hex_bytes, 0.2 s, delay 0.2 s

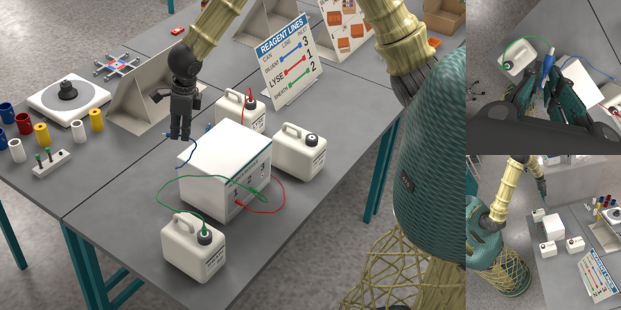R -148 971 1163, -12 99 1, 7 0 100, 14. Base. Camera 1396, 0 67 74, 100 0 0

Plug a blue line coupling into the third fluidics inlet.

5B88EF93F7F87A7910FFF800800800
